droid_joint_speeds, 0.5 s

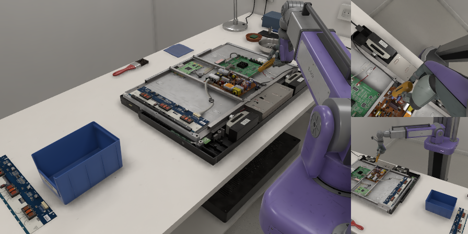R joints 49 93 132 3 -90 132, 505 -477 1000, 67 -2 -75, -75 0 -67, 3, tips 15 29 122, 16 61 122, 7 33 70, -8 29 64, -18 31 57. Torso joints 689. Camera -45 626 1596, 57 -56 -59, -71 -70 -2

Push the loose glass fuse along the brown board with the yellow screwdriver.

[0.00, 0.01, -0.002, 0.00, -0.01, 0.00, 1.00, 0.000, 0.000, 0.000, 0.000, 0.000, 0.000, 0.000, 0.000, 0.000, 0.000, 0.000, 0.000, 0.000, 0.000, 0.000, 0.000]
